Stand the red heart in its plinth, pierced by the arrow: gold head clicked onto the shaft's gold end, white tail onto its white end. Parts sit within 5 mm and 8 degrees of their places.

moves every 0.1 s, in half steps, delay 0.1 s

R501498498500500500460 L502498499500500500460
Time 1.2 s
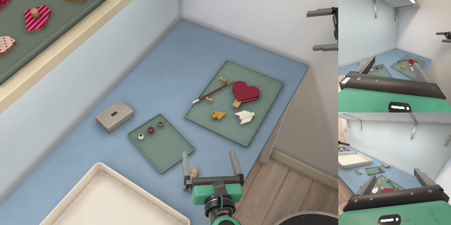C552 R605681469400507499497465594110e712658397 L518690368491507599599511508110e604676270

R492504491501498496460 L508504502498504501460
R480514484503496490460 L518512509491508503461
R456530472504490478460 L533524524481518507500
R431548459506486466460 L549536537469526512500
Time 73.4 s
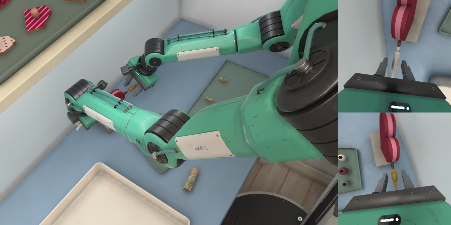C552 R456735459452588505437462567040e574668454 L418735427477594525564534431040e497654354

R537430501e539502524 L509426476
R538424505e536500525 L503420474
R535420510e531496528 L495418474
R534422512e528494527 L490422472
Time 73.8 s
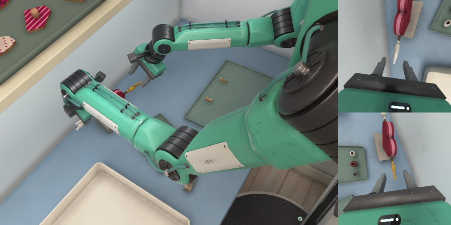C552 R464721460452588506437461567050e583668459 L420720422477594525564534431050e502660347

R526440510e519494522 L490438478
R517460507 L494460486
R510478503 L498480491
L499490496
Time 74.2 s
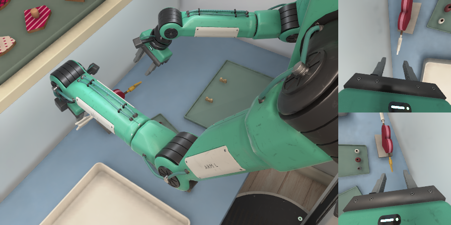C552 R468710462452588505437462567050e588667464 L418709419477594525564534431050e502661344

hold
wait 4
L501500498
hold
hold
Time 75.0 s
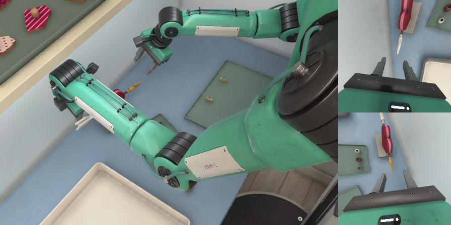C552 R469710462452588505437462567050e588667464 L418709419477594525564534431050e502661344

hold
hold
hold
hold
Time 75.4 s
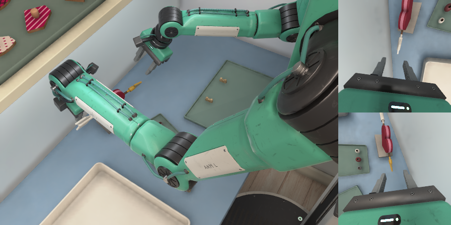C552 R469710462452588505437462567050e588667464 L418709419477594525564534431050e502661344

hold
hold
hold
hold
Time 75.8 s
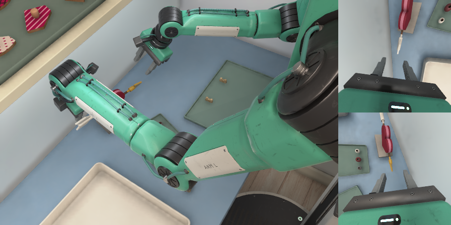C552 R469710462452588505437462567050e588667464 L418709419477594525564534431050e502661344

done
